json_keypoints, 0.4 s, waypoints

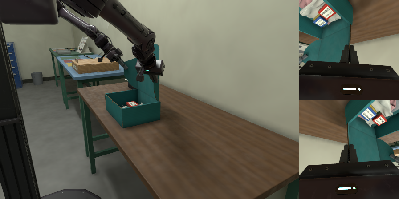R 494 -178 230, 53 47 -71, -66 75 0, 3. L 500 164 230, 52 -48 -71, 68 73 0, 3. Base. Camera 32 -950 446, 46 82 -33, 87 -49 0
{"right": {"points": [431.2, -234.4, 314.7, 501.9, -186.7, 229.6, 486.8, -169.6, 229.6]}, "left": {"points": [438.0, 221.5, 314.9, 507.7, 172.4, 229.8, 492.2, 155.7, 229.8]}, "base": [0.0, 0.0, 0.000]}

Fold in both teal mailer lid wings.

{"right": {"points": [411.4, -205.8, 314.4, 491.3, -175.5, 229.2, 479.2, -153.9, 229.2]}, "left": {"points": [416.7, 192.6, 315.1, 496.2, 160.7, 230.3, 483.8, 139.3, 230.2]}, "base": [0.1, -0.2, 0.000]}
